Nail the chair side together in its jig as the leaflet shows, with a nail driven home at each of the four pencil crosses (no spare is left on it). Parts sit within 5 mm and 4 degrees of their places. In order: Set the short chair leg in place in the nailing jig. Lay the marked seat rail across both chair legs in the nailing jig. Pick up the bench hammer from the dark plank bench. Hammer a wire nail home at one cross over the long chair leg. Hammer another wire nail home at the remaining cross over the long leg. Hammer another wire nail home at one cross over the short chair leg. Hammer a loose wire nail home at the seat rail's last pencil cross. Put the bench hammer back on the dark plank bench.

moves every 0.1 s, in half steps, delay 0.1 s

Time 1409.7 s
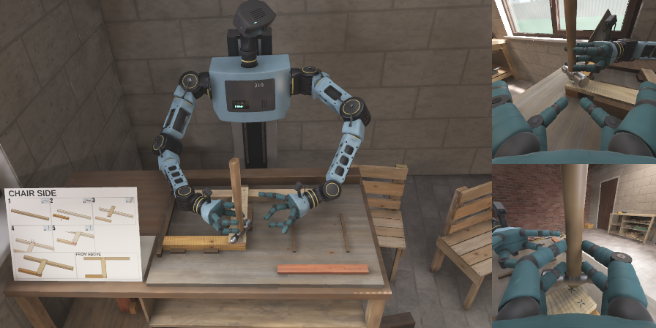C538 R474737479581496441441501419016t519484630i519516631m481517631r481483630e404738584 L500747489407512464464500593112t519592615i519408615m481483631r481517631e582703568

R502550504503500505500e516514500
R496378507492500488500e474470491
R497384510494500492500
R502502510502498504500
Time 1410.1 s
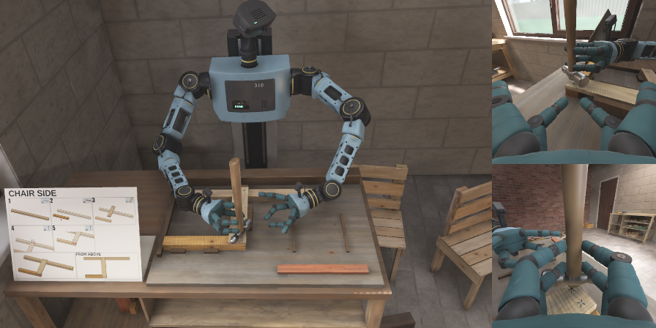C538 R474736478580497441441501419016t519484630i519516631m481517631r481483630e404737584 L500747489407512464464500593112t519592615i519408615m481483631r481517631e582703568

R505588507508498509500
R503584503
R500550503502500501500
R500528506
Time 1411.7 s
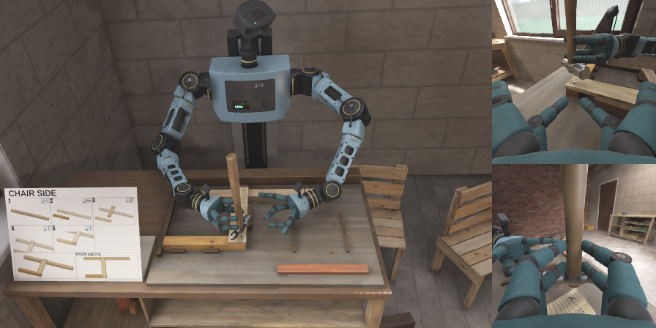C538 R474732478581495441441502419016t519484630i519516631m481517631r481483630e404738584 L500747488407512464464500593112t519592615i519408615m481483631r481517631e582703568

R502550504502500504500e517514502
R496390507492500488500e477474493
R498454506498500496500e489490498
R505604504508500509500e535522499
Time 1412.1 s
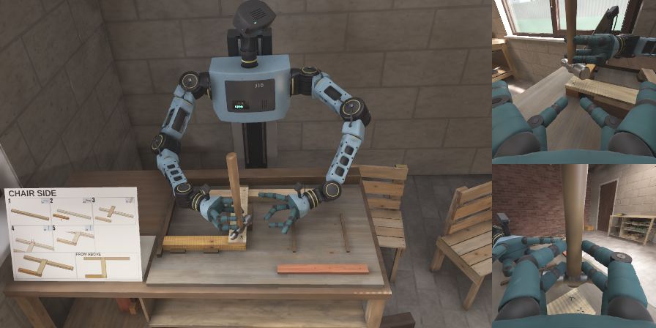C538 R474732479581495441441502419016t519484630i519516631m481517631r481483630e403736583 L500747489407512464464500593112t519592615i519408615m481483631r481517631e582703568

R502548504505500504500e518514500
R498390506492500488500e477474493
R499454504497500497500
R503604503507500511500
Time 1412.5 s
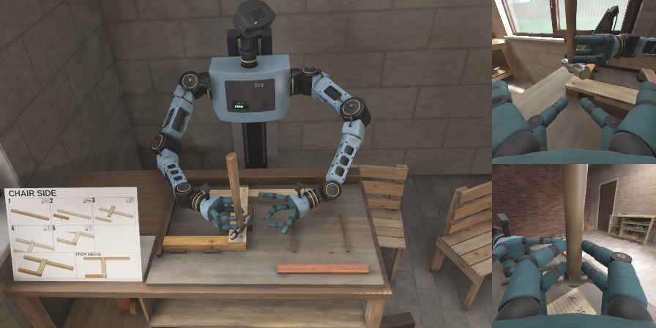C538 R474732479581495441441502419016t519484630i519516631m481517631r481483630e403736583 L500747489407512464464500593112t519592615i519408615m481483631r481517631e582703568

R502548504503500505500
R496390507492500488500e477474493
R499454504497500495500
R503604503508500509500
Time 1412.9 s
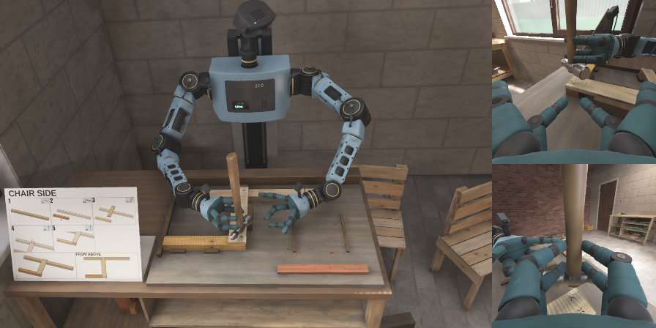C538 R474732479581495441441502419016t519484630i519516631m481517631r481483630e403736583 L500747489407512464464500593112t519592615i519408615m481483631r481517631e582703568

R502550504503500505500e516512500
R496390507492500491500e475472492
R499454504497500497500e487488497
R505602504508500509500e535522499
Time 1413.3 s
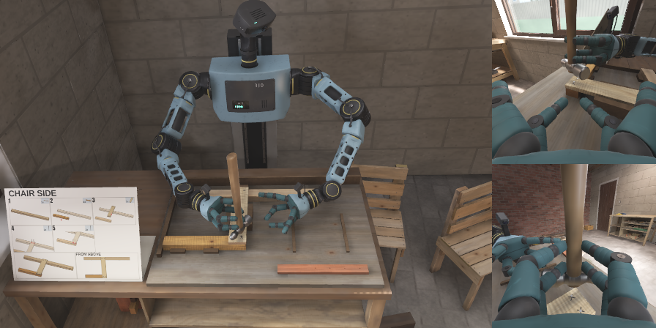C538 R474732478580495441441502419016t519484630i519516631m481517631r481483630e404738584 L500747488407512464464500593112t519592615i519408615m481483631r481517631e582703568

R502548504503500503500e518514500
R496390507492498488500e477474493
R499454504495500496500e490490497
R505604504507500511500e535522499
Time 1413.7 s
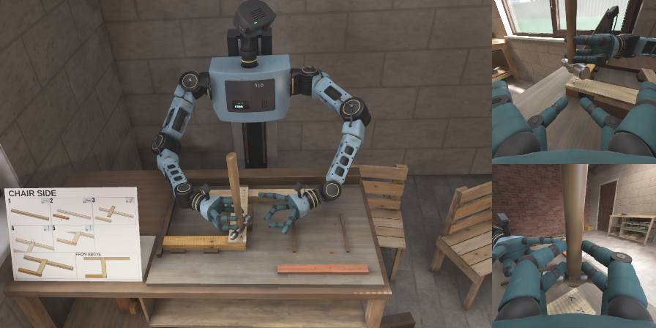C538 R474732479581495441441502419016t519484630i519516631m481517631r481483630e403736583 L500747489407512464464500593112t519592615i519408615m481483631r481517631e582703568

R502548504505500504500e517514502
R496390507493500489500e477474493
R499454504498500496500e490490497
R505604504507500511500e534522500
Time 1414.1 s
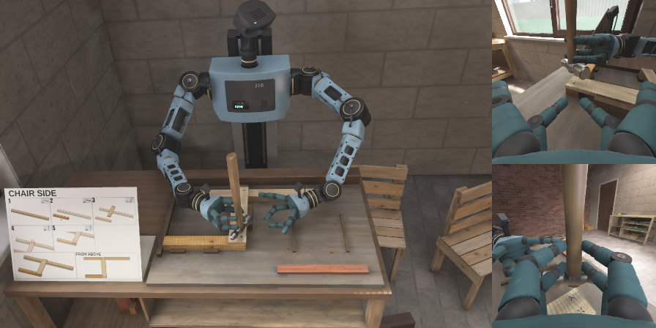C538 R474732478581495441441502419016t519484630i519516631m481517631r481483630e404738584 L500747488407512464464500593112t519592615i519408615m481483631r481517631e582703568

R502550504503500503500e518514500
R496390507492500488500e477474493
R499454504497500497500e490490497
R503604503507500511500e534522500
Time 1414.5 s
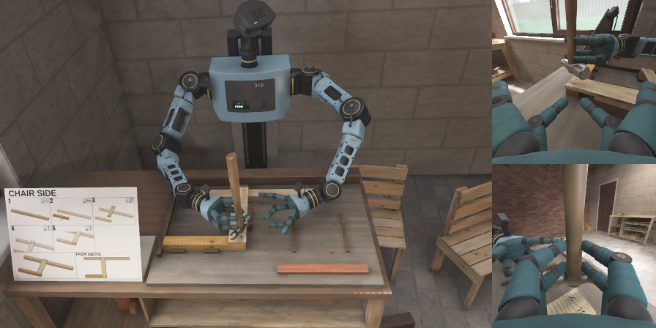C538 R474733478580495441441502419016t519484630i519516631m481517631r481483630e404738584 L500747488407512464464500593112t519592615i519408615m481483631r481517631e582703568

R502548504503500505500e517514499
R496390507493500489500e477474493
R499454504498500496500e490490497
R504604501508498509500e538520498
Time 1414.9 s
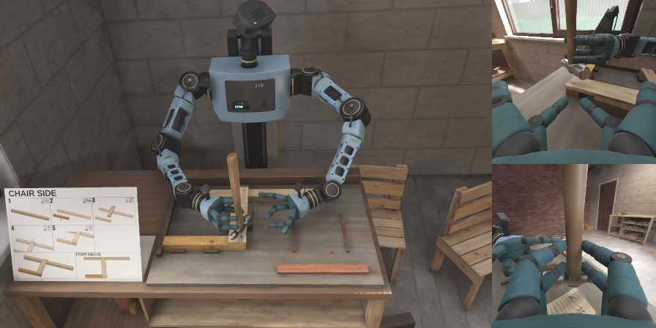C538 R474733479581496441441502419016t519484630i519516631m481517631r481483630e403737584 L500747489407512464464500593112t519592615i519408615m481483631r481517631e582703568

R502548504503500503500e518514500
R496390507492500488500e477474493
R498454506495500496500e489490498
R505604504507500511500e534522500
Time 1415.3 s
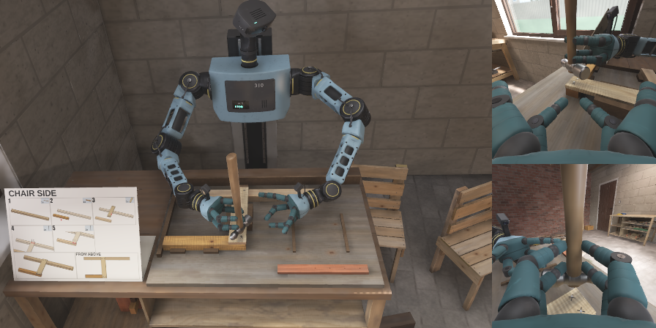C538 R474733479581495441441502419016t519484630i519516631m481517631r481483630e403737584 L500747489407512464464500593112t519592615i519408615m481483631r481517631e582703568

R502548504503500505500e516514500
R498390506493500489500e477474493
R499454504498500496500e490490497
R503604503508500509500e535520499
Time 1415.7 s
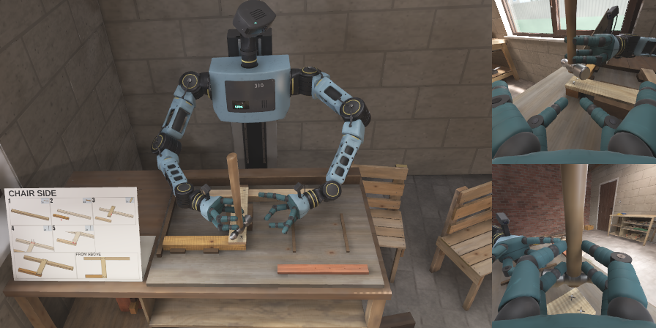C538 R474733479581495441441502419016t519484630i519516631m481517631r481483630e403737583 L500747489407512464464500593112t519592615i519408615m481483631r481517631e582703568

R500548503502500504500e517514502
R496378507491500489500e475472492
R497382510494500492500e466470494
R501502511503500503500e494494498
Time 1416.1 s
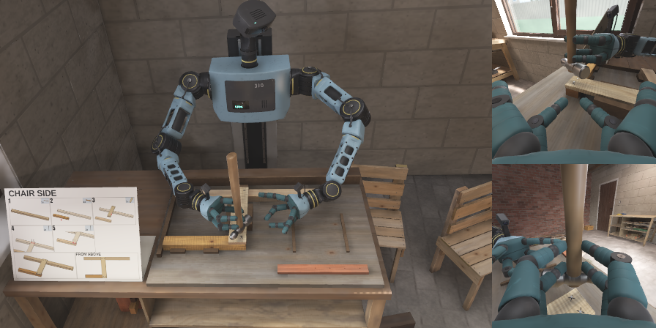C538 R474731478581495441441502419016t519484630i519516631m481517631r481483630e404738584 L500747488407512464464500593112t519592615i519408615m481483631r481517631e582703568

R505588507506498508500
R503586503
R502550501502500501500
R502526504
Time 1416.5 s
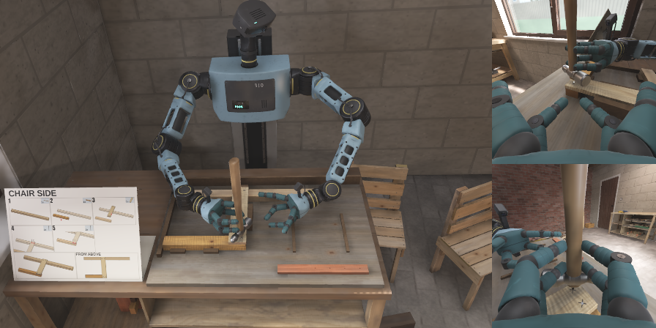C538 R475742479581499442442502419016t519484630i519516631m481517631r481483630e405739584 L500747489407512464464500593112t519592615i519408615m481483631r481517631e582703568

R499510504
hold
hold
hold
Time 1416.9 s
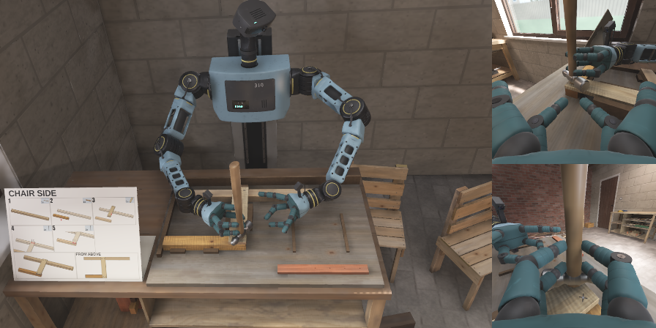C538 R475745479581499441441502419016t519484630i519516631m481517631r481483630e406740585 L500747489407512464464500593112t519592615i519408615m481483631r481517631e582703568

R500496503
R500490503
R500480503499500502500
R500470503
R500462506496500502500
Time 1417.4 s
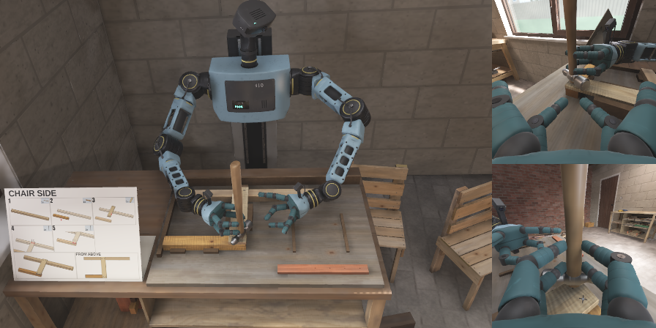C538 R475743479581500441441502419016t519484630i519516631m481517631r481483630e406740585 L500747489407512464464500593112t519592615i519408615m481483631r481517631e582703568

R500460506496500502500
R500464506495500503500
R500470503
hold
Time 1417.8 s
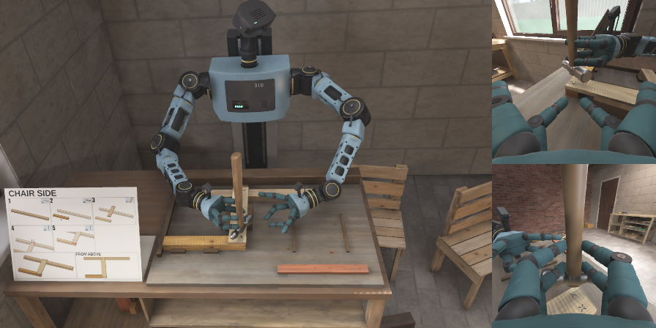C538 R475737480581500441441498419016t519484630i519516631m481517631r481483630e403737584 L500747489407512464464500593112t519592615i519408615m481483631r481517631e582703568

R500488503
hold
hold
hold
Lm500507500r500493500
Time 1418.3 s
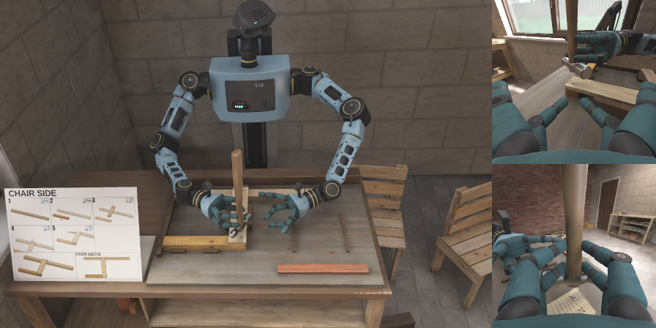C538 R475736480581500441441498419016t519484630i519516631m481517631r481483630e403737584 L500747489407512464464500593112t519592615i519408615m481483631r481517631e582703568

Lm500509499r500491500
Lm500510499r500491499
Lm500506499r500494499
hold
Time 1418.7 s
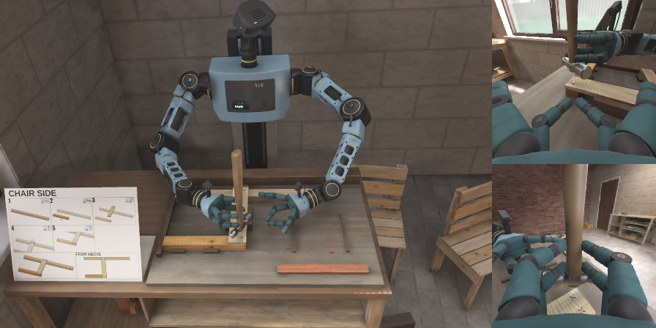C538 R475736480581500441441498419016t519484630i519516631m481517631r481483630e403737584 L500747489407512464464500593112t519592615i519408615m481492630r481508631e582703568

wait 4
L498486499
L498472490
L494452479
L492436472
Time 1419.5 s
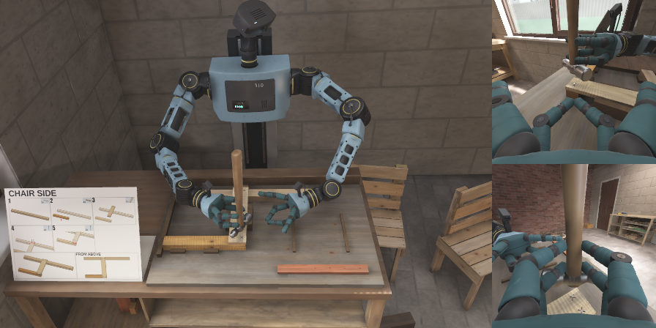C538 R475736480581500441441498419016t519484630i519516631m481517631r481483630e403737584 L499745487407512464464500593112t519592615i519408615m481493630r481508630e581701568

L492426467
L492422467
L489426467
L486430470
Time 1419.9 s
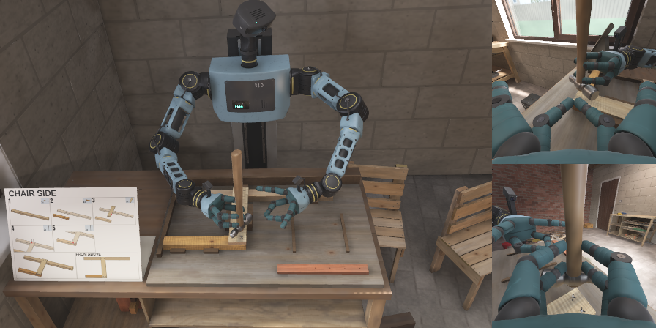C538 R475736480581500441441498419016t519484630i519516631m481517631r481483630e403737584 L498734482407512465464500593112t519592615i519408615m481493630r481508630e578696566

L480438475
L473446479
L469452481
L467454483
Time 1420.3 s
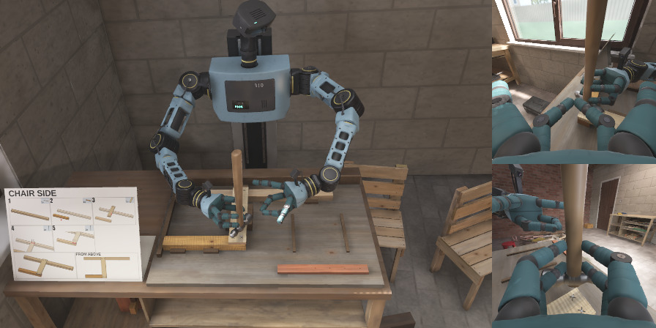C538 R475736480581500441441498419016t519484630i519516631m481517631r481483630e403737584 L495723476407512465464500593112t519592615i519408615m481493630r481508630e572691564

L467454483
L468456485
L470462492
L473470498
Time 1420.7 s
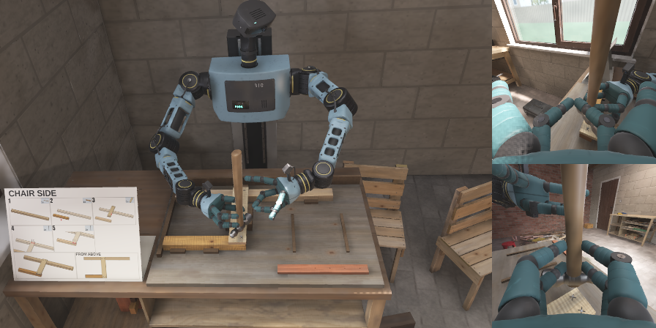C538 R475736480581500441441498419016t519484630i519516631m481517631r481483630e403737584 L489715473407513465464500593112t519592615i519408615m481493630r481508630e566689563

L478482505
L482490511
L487496512
L492498512
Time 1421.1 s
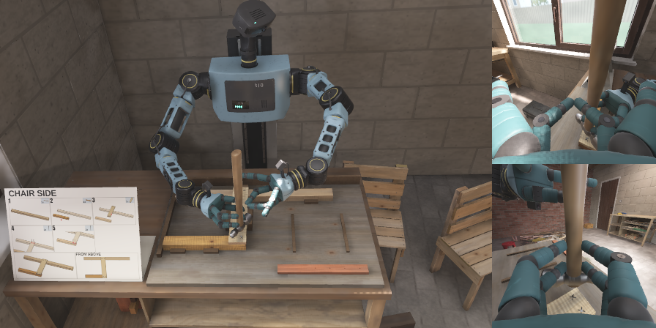C538 R475736480581500441441498419016t519484630i519516631m481517631r481483630e403737584 L484711472407512465464500593112t519592615i519408615m481493630r481508630e563687562

L495498509
hold
hold
hold
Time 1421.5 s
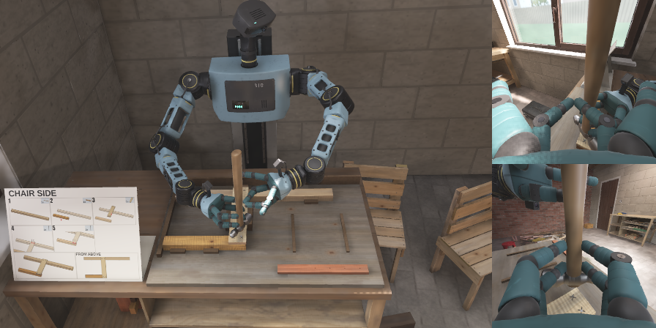C538 R475736480581500441441498419016t519484630i519516631m481517631r481483630e403737584 L483711473407512464464500593112t519592615i519408615m481493630r481508630e563687562

hold
L498498506
hold
L496498507
L496498507
L496498507
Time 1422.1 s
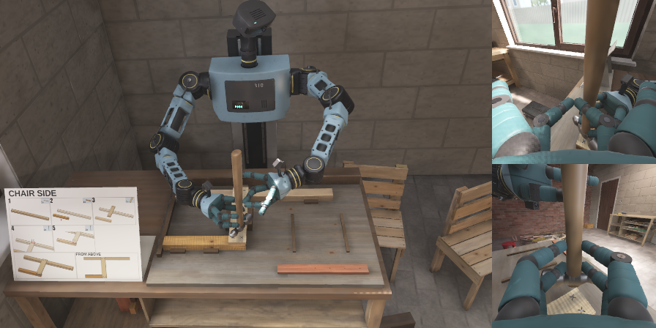C538 R475736480581500441441498419016t519484630i519516631m481517631r481483630e403737584 L483711474407512464464500593112t519592615i519408615m481493630r481508630e564687563

L496498507
L496498507
L496498507
L496498507
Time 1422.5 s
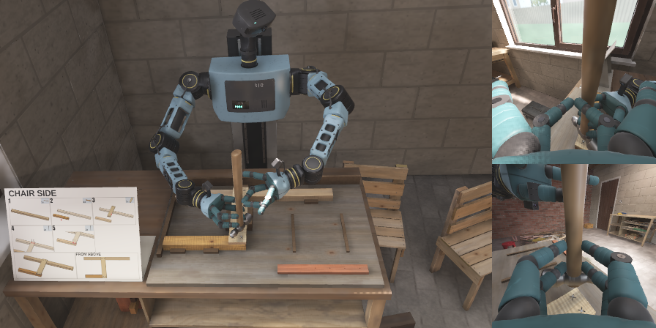C538 R475736480581500441441498419016t519484630i519516631m481517631r481483630e403737584 L482711474407512464464500593112t519592615i519408615m481493630r481508630e564687563

L496498507
L496498507
L496498507
hold
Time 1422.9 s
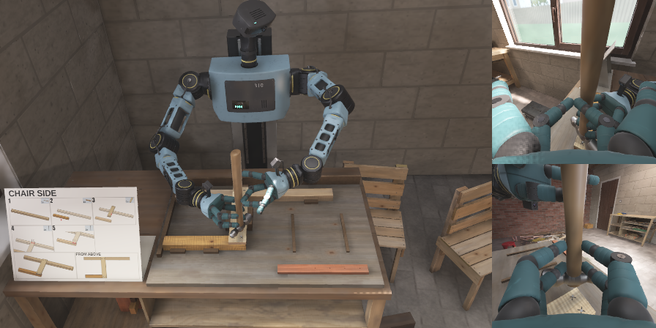C538 R475736480581499441441498419016t519484630i519516631m481517631r481483630e403737584 L481711475407512464464500593112t519592615i519408615m481493631r481507630e564686563

hold
hold
L498498506
L496498507
Lr500501501
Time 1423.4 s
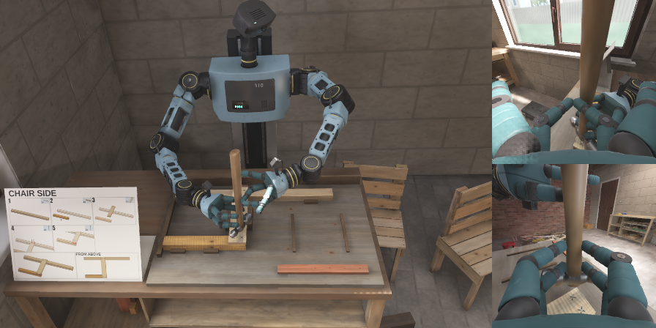C538 R475736480581499441441498419016t519484630i519516631m481517631r481483630e403737584 L481711475407512464464500593112t519592615i519408615m481492631r481506630e564686563

L496498507
L496498507r500503502
L496498507r500504502
L495500506r500506502
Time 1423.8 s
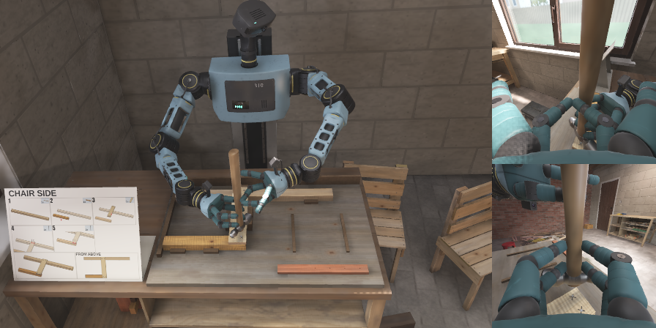C538 R475736480581499441441498419016t519484630i519516631m481517631r481483630e403737584 L480711476407512464464500593112t519592615i519408615m481491631r481505630e564686563

L495500506r500508503
L493500508r500509503
Lr500510503
L496498507r500512503
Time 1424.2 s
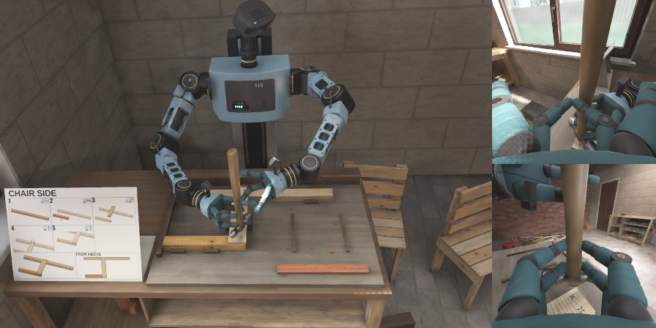C538 R475736480581498441441498419016t519484630i519516631m481517631r481483630e403737584 L480711476407512464464500593112t519592615i519408615m481491631r481505630e564686563

Lr500513503
hold
Lr500513504
Lr500512504
Lr500510504
Lr500508504
L496500507r500506503
L493500508r500506503
hold
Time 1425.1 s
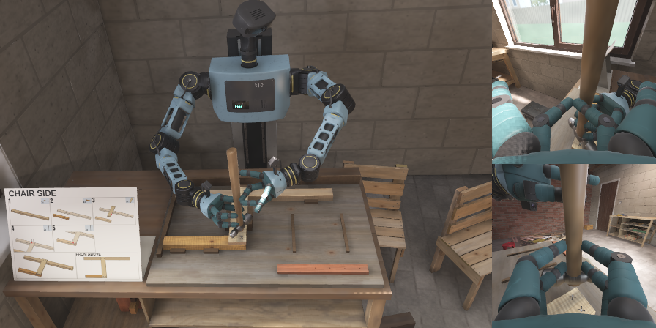C538 R475736480581498441441498419016t519484630i519516631m481517631r481483630e403737584 L480711476407512464464500593112t519592615i519408615m481492631r481505629e564686563

L493498508r500507504
hold
Lr500509504
Lr500512504
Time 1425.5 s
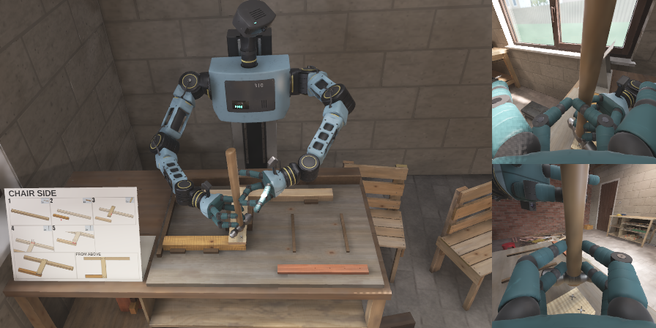C538 R475736480581498441441498419016t519484629i519516631m481517631r481483630e403737584 L479711476407512464464500593112t519592615i519408615m481491631r481504630e564686563

Lr500514504
hold
Lr500514504
Lr500515504
L499500504
L502500504
L504500501
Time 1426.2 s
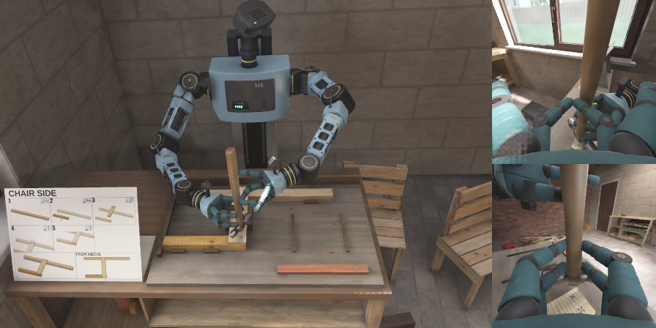C538 R475736480581498441441498419016t519484629i519516630m481517631r481483630e403738585 L480711476407512464464500593112t519592615i519408615m481492631r481506630e564686563

L507498498r500512504
L508498497r500511504
L510498498r500508503
L510500498r500504503
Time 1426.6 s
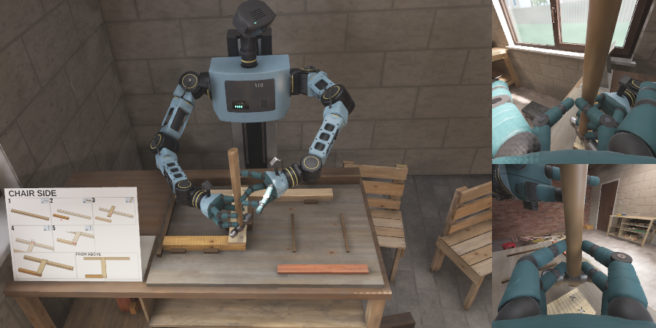C538 R475736480581498441441498419016t519484629i519516630m481517631r481483630e403737584 L481711475407512464464500593112t519592615i519408615m481493630r481510631e564686563

L511500496r500500501
R500498503 L511500496r500496500
L510498498r500493497
Lr500495498
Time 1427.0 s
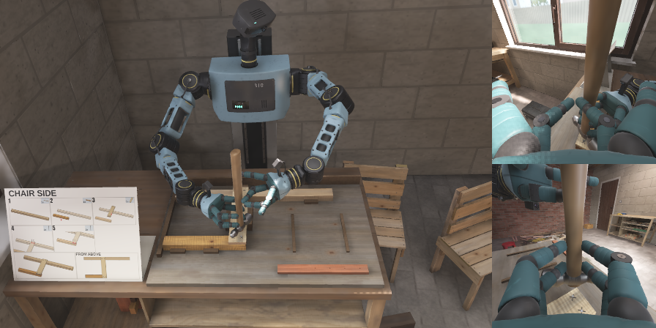C538 R475736480581499441441498419016t519484629i519516630m481517631r481483630e403737584 L483711473407512465464500593112t519592615i519408615m481493630r481508632e563687562

Lr500498498
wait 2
Rt500524488i499463477m499463476r499537477 L509498502
L517500502
L533502502
